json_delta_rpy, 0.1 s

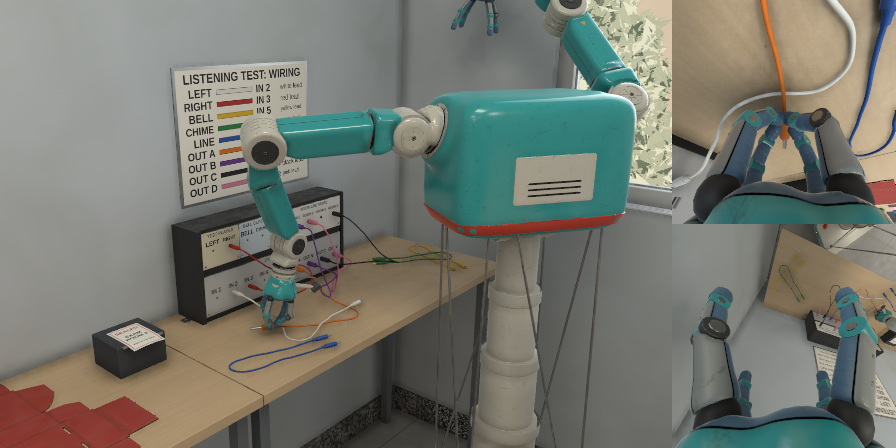R 480 -89 1487, 14 10 -98, -17 98 7, 126, tips 0 -73 123, 72 0 123, 0 72 123, -72 0 123. L 146 571 786, 1 19 -98, -72 -68 -14, 7, tips 0 7 120, 7 0 121, 0 -13 123, -15 0 123. Base. Camera -1316 776 1485, 93 -23 -29, -24 -97 -1

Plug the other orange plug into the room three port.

{"left": {"position": {"x": 0.0, "y": -0.2, "z": 7.7}, "grip": 0.00}}
